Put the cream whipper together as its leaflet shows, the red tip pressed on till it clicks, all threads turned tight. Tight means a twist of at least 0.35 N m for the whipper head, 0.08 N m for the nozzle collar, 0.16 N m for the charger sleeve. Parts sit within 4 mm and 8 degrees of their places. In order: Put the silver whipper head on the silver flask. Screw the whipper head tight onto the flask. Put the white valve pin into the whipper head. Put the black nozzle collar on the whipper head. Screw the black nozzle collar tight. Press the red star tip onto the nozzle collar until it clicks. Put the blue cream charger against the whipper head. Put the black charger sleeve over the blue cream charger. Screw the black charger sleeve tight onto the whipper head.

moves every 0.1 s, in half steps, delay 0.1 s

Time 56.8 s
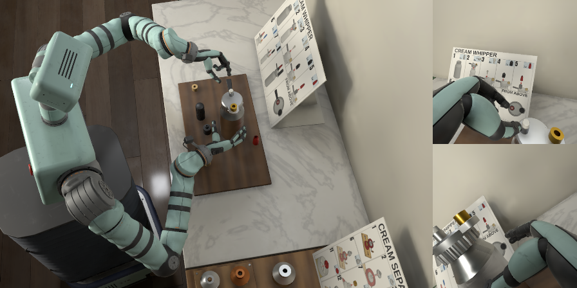C562 R501835444523510597597500477081t513489603i518590604m504590606e453849338 L498801468548570447426499433015t512480605i513441606m505464560e417807526

L498496499
Lm500499501
Lt500501500i500499500m500499501
Lt500507501i501491501m500499509
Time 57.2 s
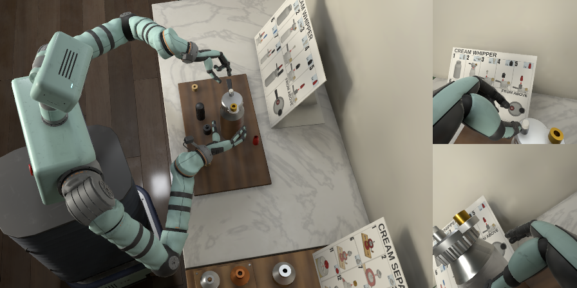C562 R501835444523510597597500477081t513489603i518590604m504590606e453849338 L498801468548570447426499433015t512480605i513441606m505464562e417807525

Lt500518501i501481501m499488529
Lt500526499i504475499m499464540
Lt501524498i504480498m499451533
Li506488497m501462515
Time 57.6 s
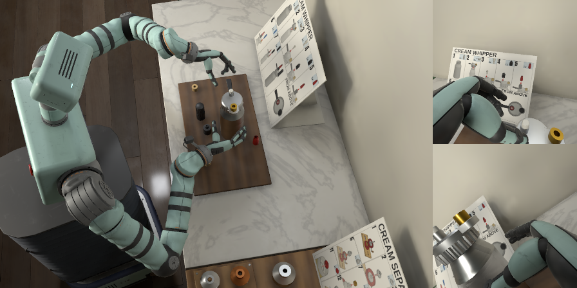C562 R501835444523510597597500477081t513489603i518590604m504590606e453849338 L498801468548570447426499433055t512500605i515419606m504445598e417807525

Lm501478502
Lm501490499
Lt500501500
hold
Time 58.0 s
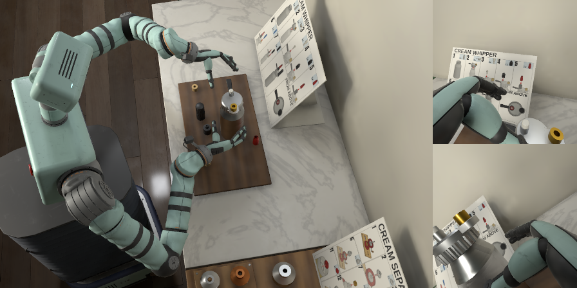C562 R501835444523510597597500477081t513489603i518590604m504590606e453849338 L498801468548570447426499433080t513510603i520414605m505413605e417807525

hold
R499486497497498501500 L480496506502500501500t500495501i500504500m500506500
R497474493492494502500e518480490 L462498511505500503500t500489501i500509500m500512500
R497470486486486503500e524468475 L449522505507498507500t500487501i500509499m500513500
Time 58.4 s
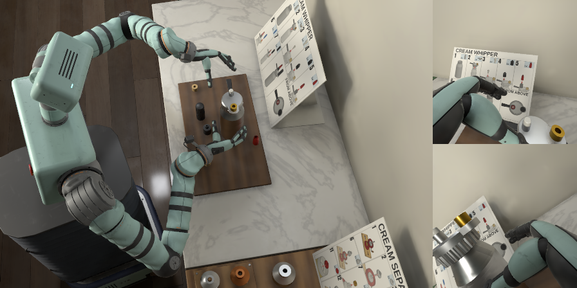C562 R501833444522511597598500478081t513489603i518590604m504590606e454848337 L495801469548570447426499433080t513509604i520418606m505414605e417806526

R500472478484480502500e529454459 L444550494511498512500t500489500m500512500
R508480474487474501500e531440449 L451570487518496516500t500491499i501506499m500512500
R518490473490470501500e532428447 L461580479523496523500t500490500m500505500
R522502488493472500500 L473584472529494529500t500495500i500506500m500505500
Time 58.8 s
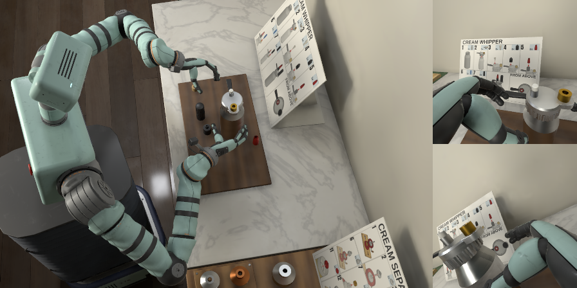C562 R502829439506521597600500494081t513489603i518590604m504590606e459839329 L484813468542580457428500431053t513494604i520427605m505430605e413807529

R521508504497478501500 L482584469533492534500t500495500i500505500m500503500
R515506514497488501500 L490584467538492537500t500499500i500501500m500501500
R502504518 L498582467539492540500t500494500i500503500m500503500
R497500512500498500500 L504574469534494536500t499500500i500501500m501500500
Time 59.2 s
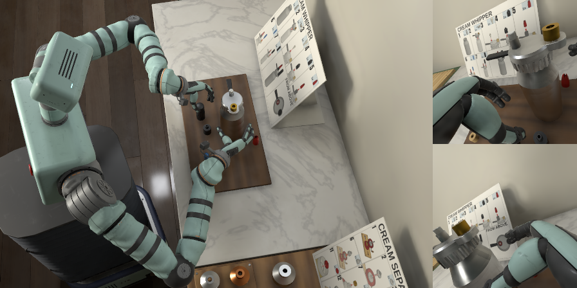C562 R506831440493524597600500507081t513489603i518590604m504590606e465829325 L481834462520596481432500427044t513489605i520432605m505433605e422805521

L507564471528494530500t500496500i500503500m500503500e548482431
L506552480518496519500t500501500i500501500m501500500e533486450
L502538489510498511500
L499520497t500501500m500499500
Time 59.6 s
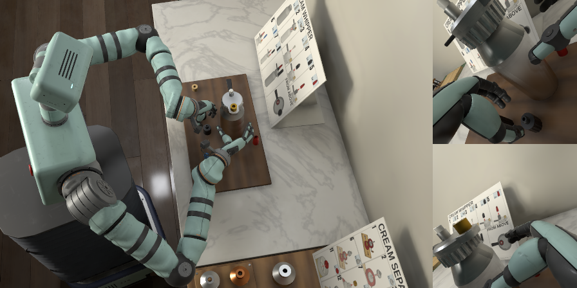C562 R506832441492524597600500508081t513489603i518590604m504590606e466829327 L482848457501600500435500424040t513487605i520434605m506434605e433801507

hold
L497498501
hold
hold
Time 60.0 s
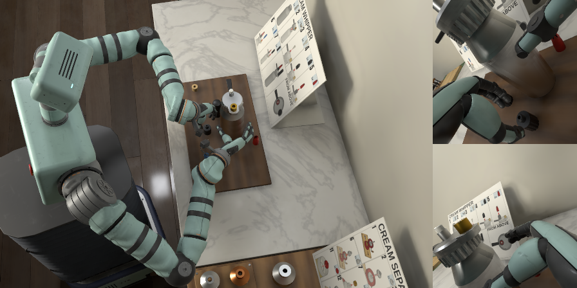C562 R505832441492524597600500508081t513489603i518590604m504590606e466829327 L482850457500600500435500424041t513487605i520434605m505434605e434802505

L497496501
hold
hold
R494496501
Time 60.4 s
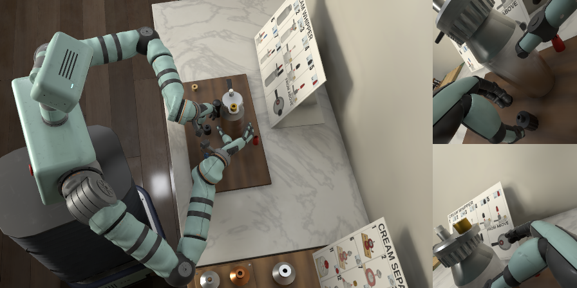C562 R506832441492524597600500508081t513489603i518590604m504590606e466829327 L482850457500600500435500424041t513487605i520434605m505434605e434802505

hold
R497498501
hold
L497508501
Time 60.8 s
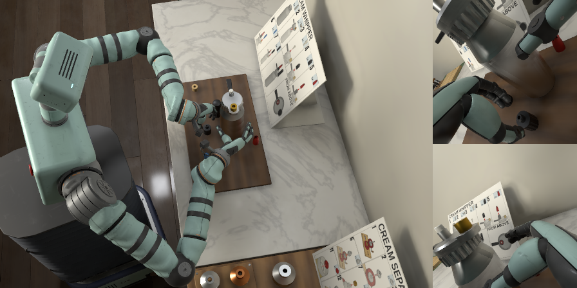C562 R505832441492524597600500508081t513489603i518590604m504590606e465830327 L482850457500600500435500424041t513487605i520434605m505434605e434802505

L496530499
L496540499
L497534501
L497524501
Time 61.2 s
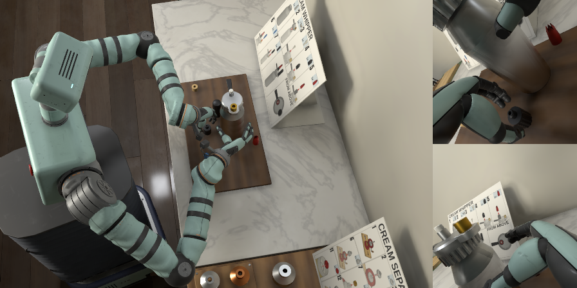C562 R505832441492524597600500508081t513489603i518590604m504590606e465830327 L482856456500600500435500424041t513487605i520434605m505434605e433806505

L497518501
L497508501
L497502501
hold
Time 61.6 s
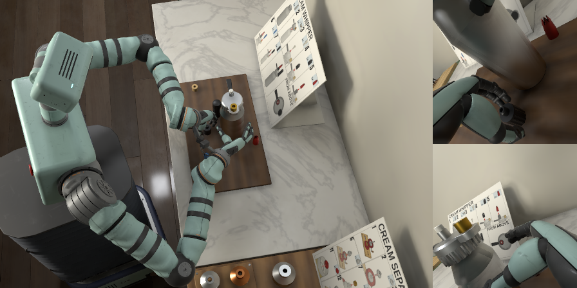C562 R505832441492524597600500508081t513489603i518590604m504590606e465830327 L482860456500600500435500424041t513487605i520434605m505434605e432809504

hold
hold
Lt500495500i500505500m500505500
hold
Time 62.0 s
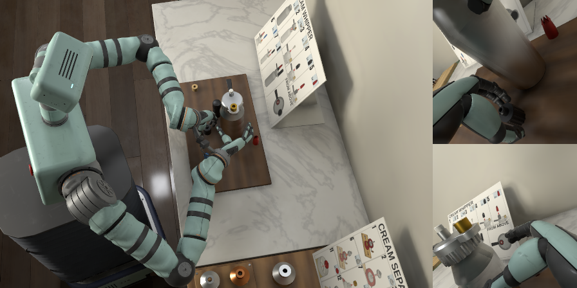C562 R505832441492524597600500508081t513489603i518590604m504590606e465830327 L482860456500600500435500424040t513487605i520434605m505434605e432809504

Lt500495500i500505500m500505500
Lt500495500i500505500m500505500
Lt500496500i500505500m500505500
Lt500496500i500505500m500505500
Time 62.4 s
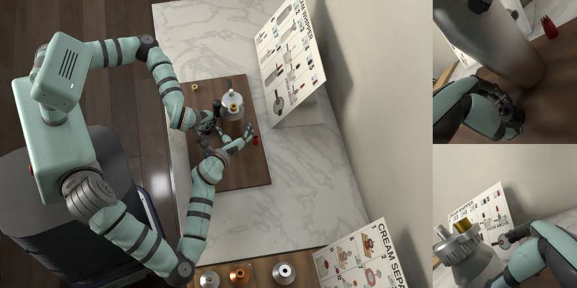C562 R505832441492524597600500508081t513489603i518590604m504590606e465830327 L482860456500600500435500424028t513481605i520441605m505441605e432809504

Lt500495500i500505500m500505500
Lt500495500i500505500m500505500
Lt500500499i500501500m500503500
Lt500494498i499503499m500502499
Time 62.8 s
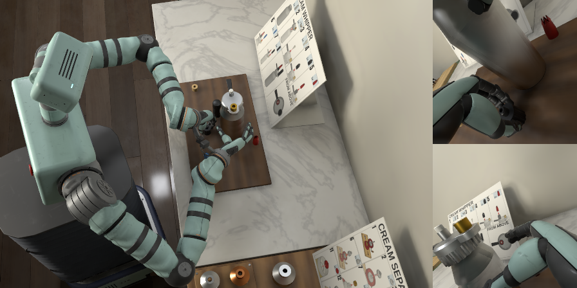C562 R505832441492524597600500508081t513489603i518590604m504590606e465830327 L482860456500600500435500424021t513479605i520445606m505445606e432809504

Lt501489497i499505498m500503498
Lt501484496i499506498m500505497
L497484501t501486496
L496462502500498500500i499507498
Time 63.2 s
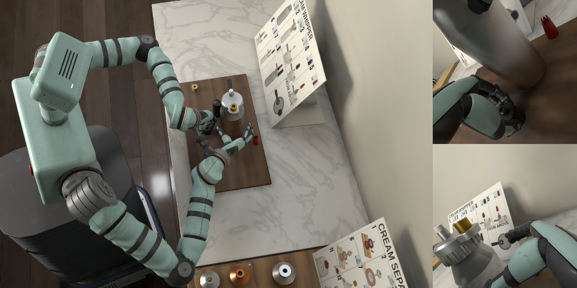C562 R505832441492524597600500508081t513489603i518590604m504590606e465830327 L482860456500600500435500424019t513477604i520445605m505446605e432809504

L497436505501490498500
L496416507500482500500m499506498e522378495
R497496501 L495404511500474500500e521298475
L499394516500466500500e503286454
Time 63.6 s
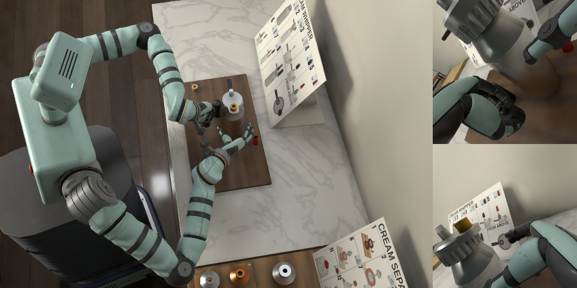C562 R505832441492524597600500508081t513489603i518590604m504590606e465830327 L482846457500600500442500418019t513477604i520445605m505445605e435795505

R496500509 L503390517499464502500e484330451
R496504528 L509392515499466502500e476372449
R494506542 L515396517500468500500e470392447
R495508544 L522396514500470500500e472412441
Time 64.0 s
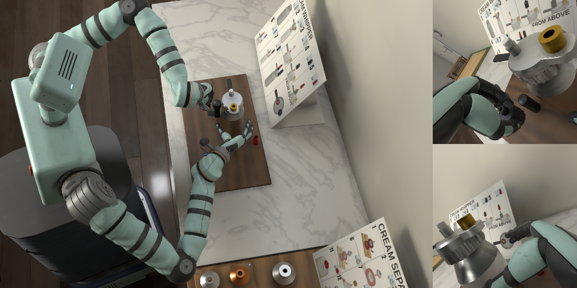C562 R505833445492524597600500508081t513489603i518590604m504590606e466831329 L484824461500600500465500406019t513477604i520445605m505446605e433756495

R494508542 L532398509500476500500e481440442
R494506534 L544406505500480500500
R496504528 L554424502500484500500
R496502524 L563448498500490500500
